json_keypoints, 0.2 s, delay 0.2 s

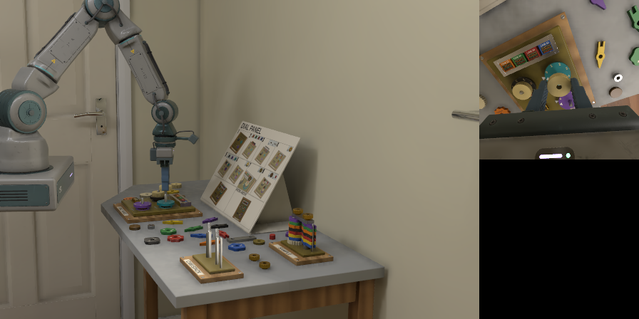R 452 125 94, 0 -1 -100, -5 -100 1, 38. Base. Camera 448 -1768 513, 12 98 -18, 99 -12 1
{"arm": {"points": [451.7, 126.3, 214.3, 453.1, 154.2, 94.1, 450.4, 96.7, 94.6]}, "base": [0.0, 0.0, 0.000]}

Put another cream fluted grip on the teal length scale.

{"arm": {"points": [451.4, 128.8, 208.1, 451.8, 138.3, 88.1, 450.9, 118.3, 88.2]}}
